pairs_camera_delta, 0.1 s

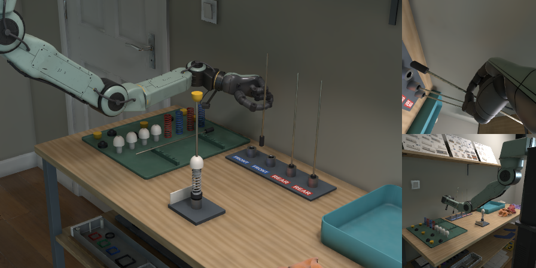R 205 -82 2033, 51 60 -62, 85 -30 43, 0, tips 22 46 128, 25 63 130, 8 54 76, -13 52 67. Base. Camera 947, 1 -92 -40

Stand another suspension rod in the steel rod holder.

position x=+17 y=+1 z=-11 rotation rx=-5.8 ry=-4.5 rz=-2.3 thumb thumb_x=+3 thumb_y=+18 thumb_z=-11 index index_x=+4 index_y=-16 index_z=-12 middle middle_x=+0 middle_y=-1 middle_z=+1 ring ring_x=+0 ring_y=+0 ring_z=+0 | base forward=+0 left=+0 turn_left=+0.0
